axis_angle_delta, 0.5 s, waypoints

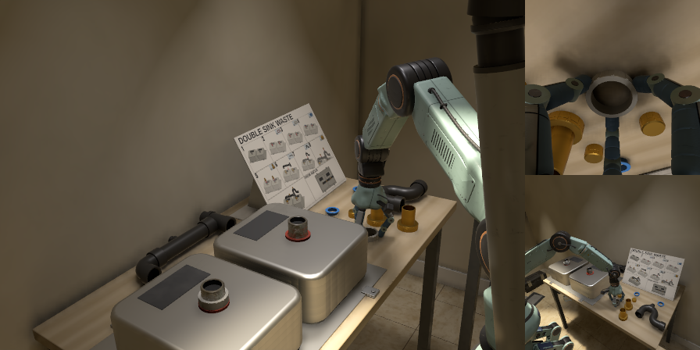R 452 -350 11, 0 0 -100, 82 58 1, 51, tips 0 -34 146, 28 17 145, -28 16 145. Base. Camera -203 742 725, 64 -66 -39, -73 -68 -5

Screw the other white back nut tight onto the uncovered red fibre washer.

position: 0.0 0.6 3.9; rotation: -0.01 -0.01 1.00 4.0; gripper: 3.6; thumb: 0.0 3.0 -1.3; index: -3.5 -2.1 -2.2; middle: 3.6 -2.0 -2.2
base: 0.0 0.0 0.0
